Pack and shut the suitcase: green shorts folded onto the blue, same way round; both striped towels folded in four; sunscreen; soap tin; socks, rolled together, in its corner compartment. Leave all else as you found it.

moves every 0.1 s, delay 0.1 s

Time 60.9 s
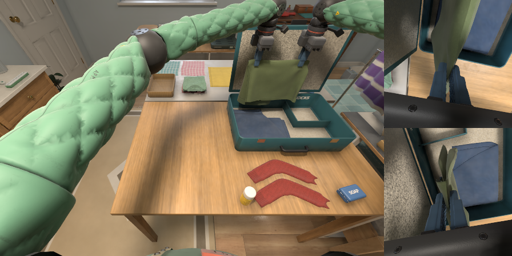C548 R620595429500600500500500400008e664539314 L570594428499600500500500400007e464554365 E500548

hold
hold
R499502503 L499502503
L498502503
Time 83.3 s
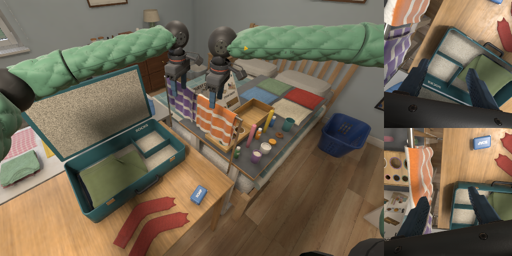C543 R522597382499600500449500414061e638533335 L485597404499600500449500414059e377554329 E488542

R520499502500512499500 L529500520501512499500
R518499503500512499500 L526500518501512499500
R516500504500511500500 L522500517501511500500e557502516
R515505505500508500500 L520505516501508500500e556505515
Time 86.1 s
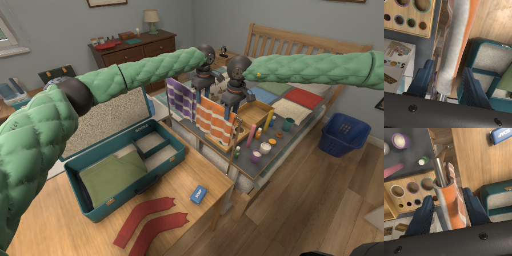C543 R539620388500600500426500433045e648544327 L509620421500600500426500433045e406565338 E488542

R498499497
R497498496
hold
hold
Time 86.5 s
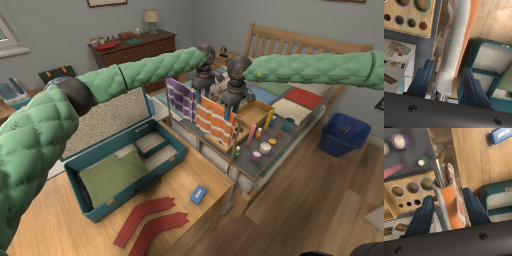C543 R539620388500600500426500433045e648544327 L510620421500600500426500433045e406565338 E488542

hold
R498500498500500500497 L499500499501500500497
hold
hold
R498499499500500500497 L500499499500500500497
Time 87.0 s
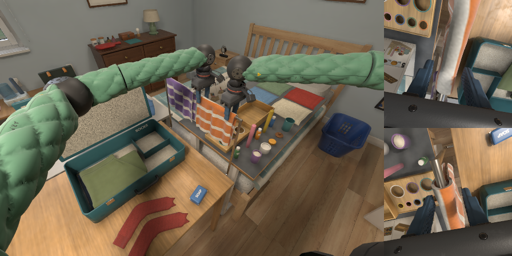C543 R539620388500600500426500433042e648544327 L509620421500600501426500433042e405565338 E488542

hold
R498499498500500500497 L499500498500500500497
hold
hold
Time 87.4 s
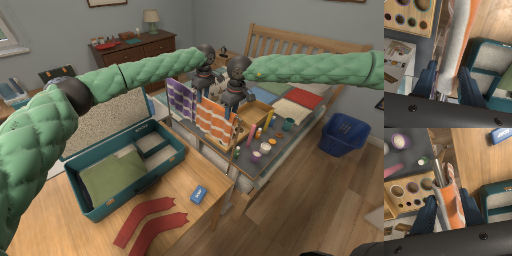C543 R539620388500600500426500433036e648544327 L509620421499600501426500433036e405565338 E488542

R498500498500500500497 L500500499500500499497
hold
R498500499500500500497 L499500499500500500497
hold
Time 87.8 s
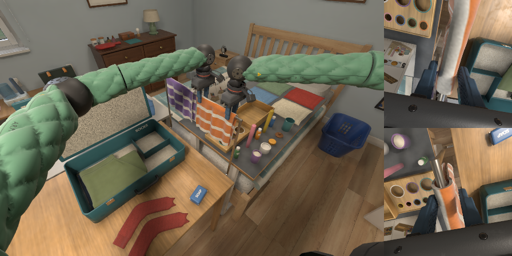C543 R539620388500600500426500433033e648544327 L510620421500600500426500433033e405565338 E488542

R498499498500500499497 L500500499500500500497
hold
R498499498500500500497 L499500499500500500497
hold
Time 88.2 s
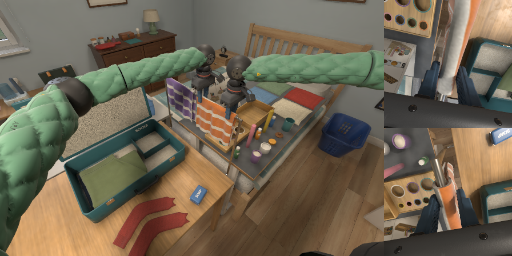C543 R539620388501600500426501433027e647543327 L510620421500600500426500433027e405565338 E488542

L500499498500500500497
R498500498500500500497 L500499498
hold
R498500498500500500497 L499500499500500500497
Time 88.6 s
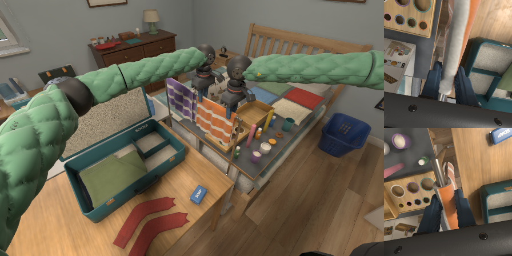C543 R539620388500600500426500433022e648544327 L509620421500600500426500433021e405565338 E488542

hold
R497499497500500500497 L500500499500500500497
Le533504505
hold
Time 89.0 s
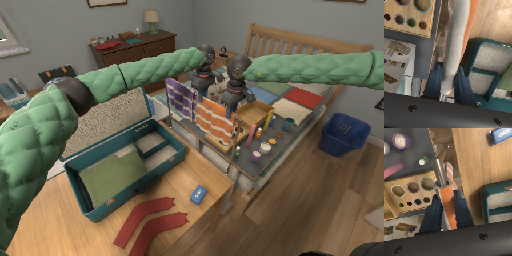C543 R539620388500600501426501433018e648544327 L509620421499600500426500433018e405565338 E488542

hold
hold
hold
hold
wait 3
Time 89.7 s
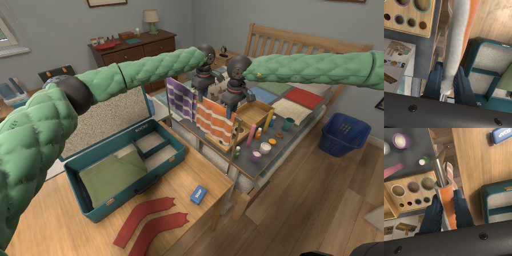C543 R539620388500600501426501433018e648543327 L509620420499600500426500433018e405564338 E488542

hold
R497498497 L499499499
R497497497 L499497499
R497496497 L499496499
R497495497 L500495499
R497495497 L500495499
R497495497 L500496499
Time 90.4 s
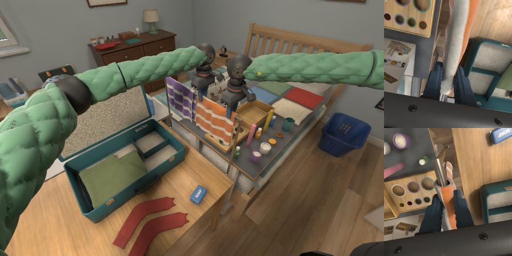C543 R539619388500600501426501433018e648543327 L509619420499600500426499433018e405563338 E488542

R497495498 L500496499
R497495498 L500496498
R497495498 L500496498
R497496498 L499496499
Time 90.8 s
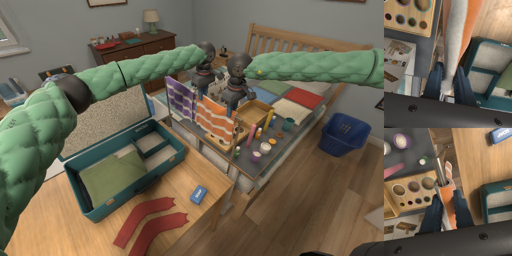C543 R539617388500600501426501433018e648543327 L509618420499600500426499433018e405563338 E488542

R497496498 L499497499
R497496497 L499497499
R497496498499500500497 L500497499500500499497
R497496498 L500497499
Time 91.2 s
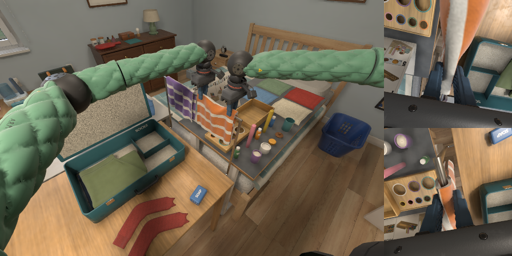C543 R539616388500600501426501433017e648542327 L509616421499600500426500433017e405562338 E488542

R497496498 L499497499
R498497498500500500497 L499497499500500500497
R499497498 L500497499
R498496498500500500497 L500497499500500500497
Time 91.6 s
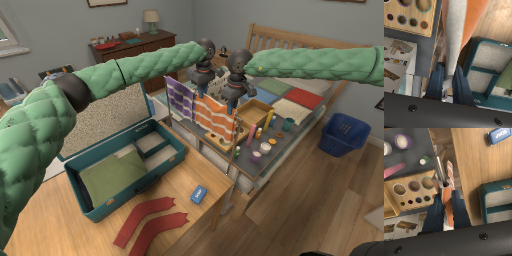C543 R539614388501600500426501433014e648542327 L509615421500600500426500433014e405562338 E488542

R498496498 L500497498
R498496498500500500497 L499497498
R498496498 L499497499
R498497498 L499497499
